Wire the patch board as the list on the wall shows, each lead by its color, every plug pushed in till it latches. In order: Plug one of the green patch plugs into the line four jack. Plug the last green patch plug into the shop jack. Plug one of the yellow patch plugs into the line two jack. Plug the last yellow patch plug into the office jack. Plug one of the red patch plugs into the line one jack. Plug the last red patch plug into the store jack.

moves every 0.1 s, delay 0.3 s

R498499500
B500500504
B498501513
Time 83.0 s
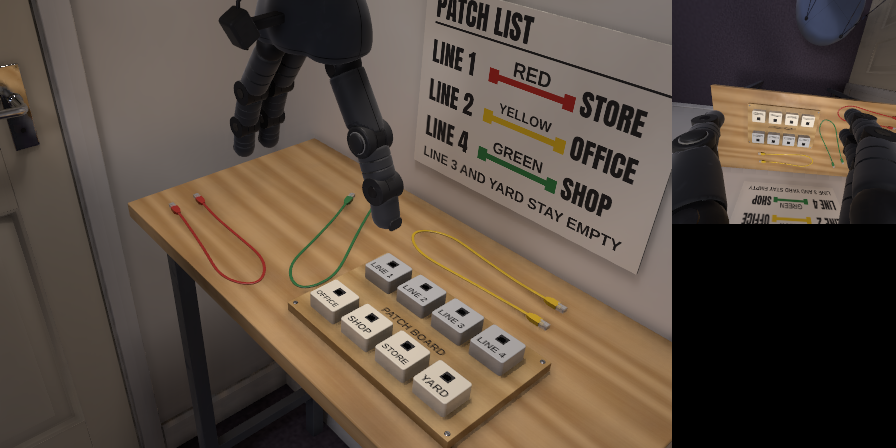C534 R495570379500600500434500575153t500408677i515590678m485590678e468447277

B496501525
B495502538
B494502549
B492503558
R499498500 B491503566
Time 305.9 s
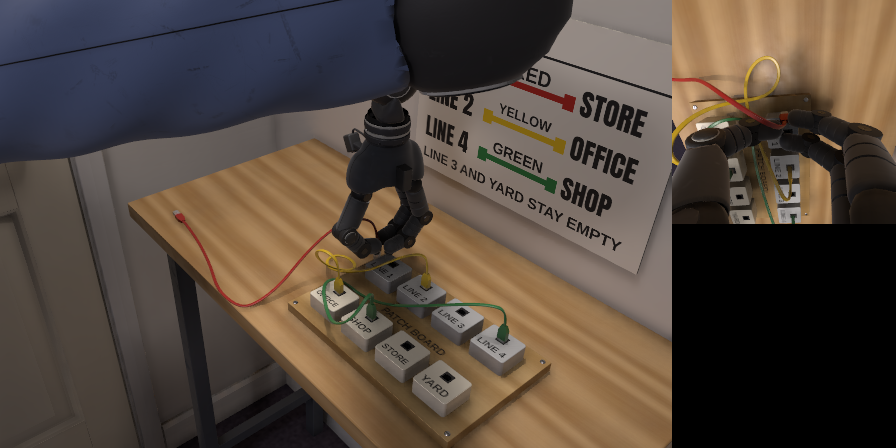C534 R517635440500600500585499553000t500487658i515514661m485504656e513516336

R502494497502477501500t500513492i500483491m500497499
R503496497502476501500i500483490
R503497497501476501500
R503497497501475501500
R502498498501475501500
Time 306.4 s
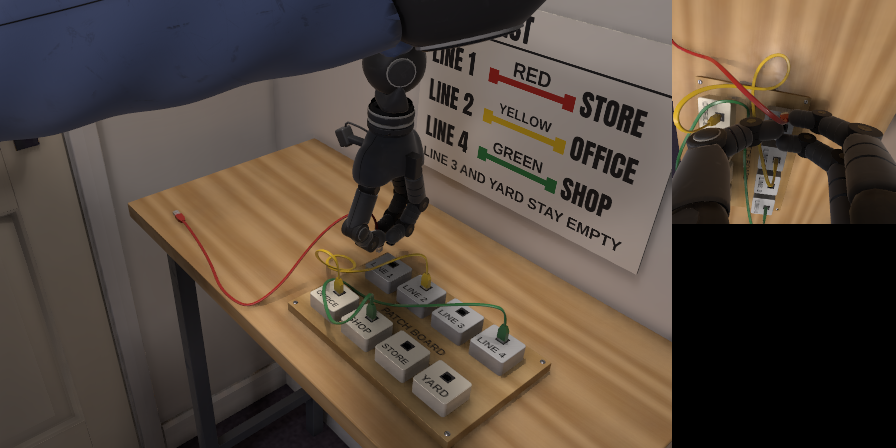C534 R519632439499600503559498581000t500488659i515514661m485501656e512512333

R502498498502476501500
R503498497502476501500
R503498497501475501500
R502498497501475501500t500513492i500482489
R502499497501476501500e498492505
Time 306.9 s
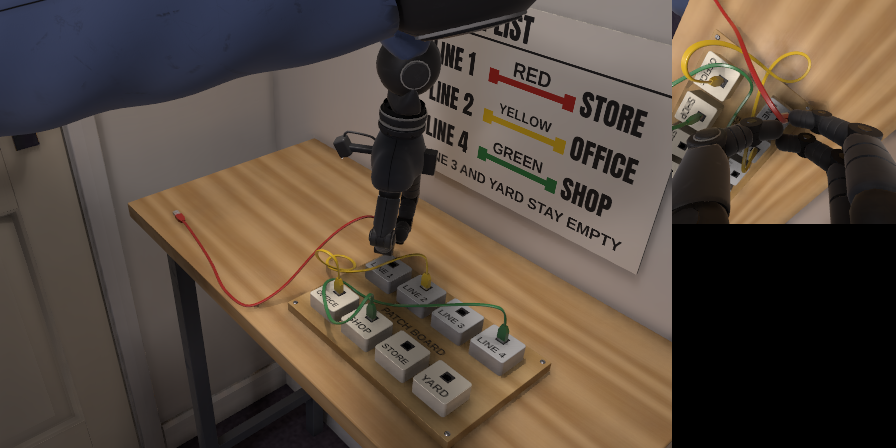C534 R521632438496600504520497598000t500488659i515514661m485501656e511510332

R503500497501476502500t500514491i500484492
R504500496501476502500
R503501496501477502500
R502501497501481501500
R502500498500487500500
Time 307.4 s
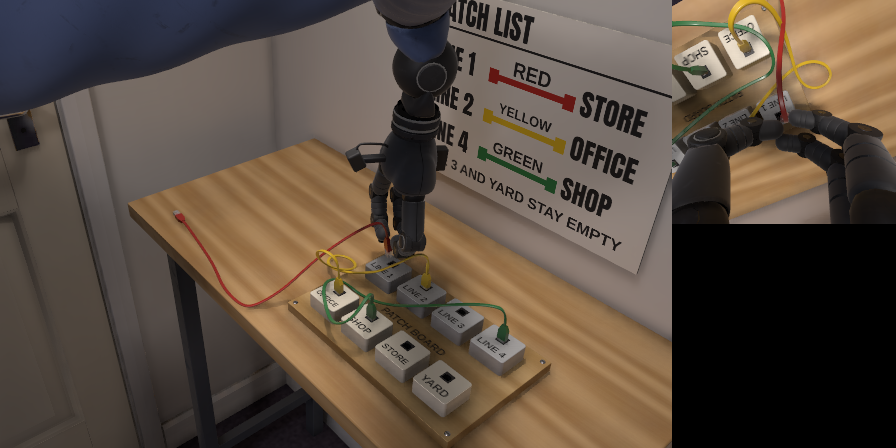C534 R523632437491600503473495596000t500488659i515515662m485501656e510505335

R501499499500493500500
R499498499
hold
hold
hold
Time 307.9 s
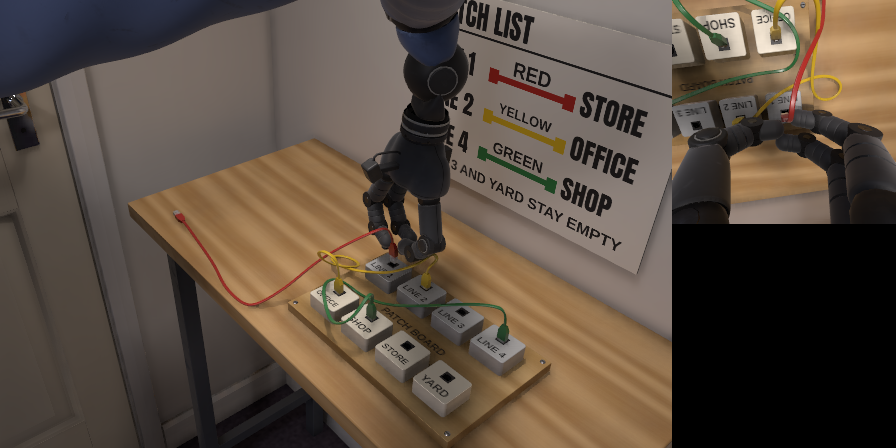C534 R524633436490599501453494588000t500488659i515515662m485501656e509502337

hold
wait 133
R499499500499500501500
R499500500498500503500
R500501500498500504500
R500501500497501504500
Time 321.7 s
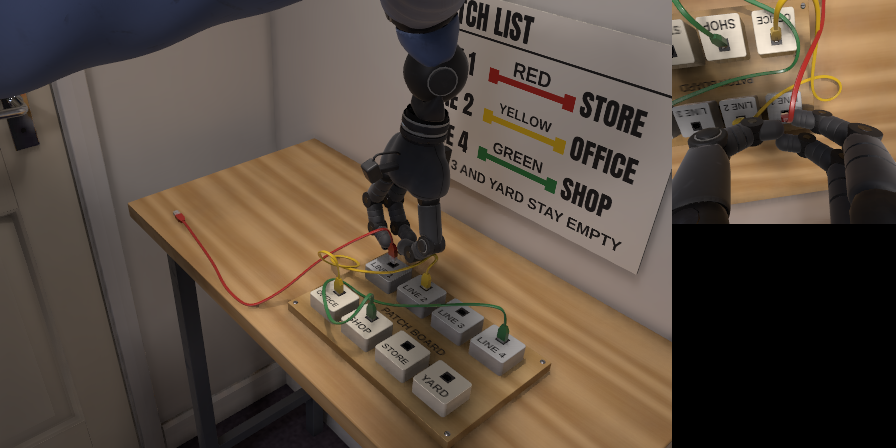C534 R524633437489599500453494588000t500488659i515515662m485501656e509502338

R500500499498501504500
R499500499498500503500
R499499499499500502500
hold
hold
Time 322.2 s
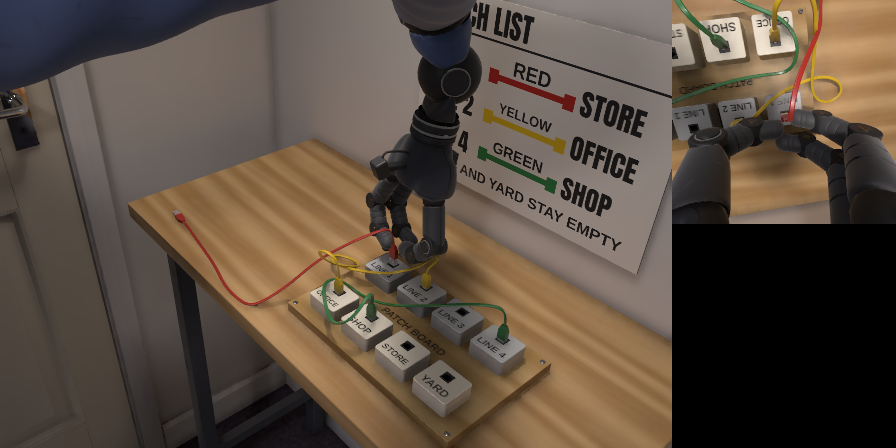C534 R524634437482598496454495589000t500488659i515515662m485501656e509502344

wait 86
R498499500
R498500500
hold
R499499499
hold
